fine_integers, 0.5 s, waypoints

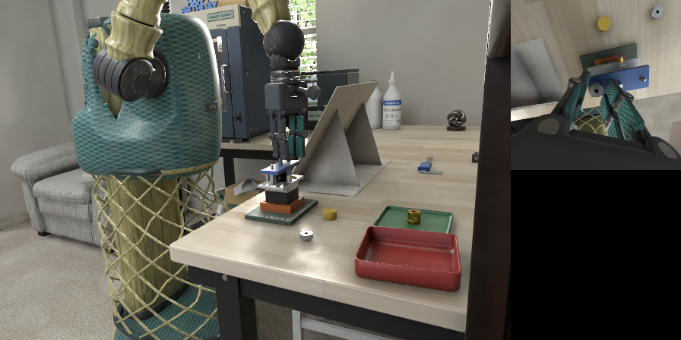R 561 -238 895, 0 0 -100, -52 -86 0, 30. Camera 901 -1020 1054, -47 85 -23, 88 47 -6
56131,-23791,89544,-30239,8409,-24,2992

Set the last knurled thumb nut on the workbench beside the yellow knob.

56054,-23862,90955,-25308,18551,-38,2990
